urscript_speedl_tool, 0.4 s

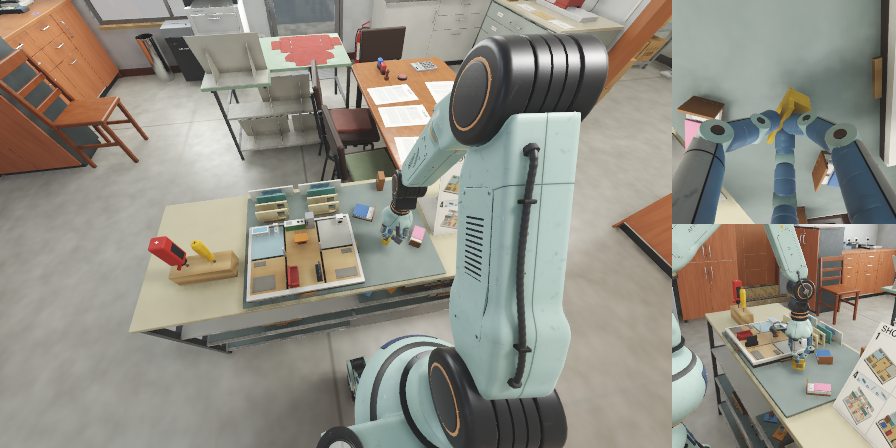R 188 687 418, 1 100 0, -79 0 61, 1, tips 0 -12 146, 6 4 146, -6 5 146. Base. Camera 774, 0 83 56, 100 0 0

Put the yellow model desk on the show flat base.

speedl(in_tool([0.085, 0.079, -0.033, -0.03, -0.03, -1.79]), a=5)
rq_move(255)
set_thumb([0.000, 0.000, 0.000])
set_index([0.000, 0.000, 0.000])
set_middle([0.000, 0.000, 0.000])
set_base([0.000, 0.000, 0.000])
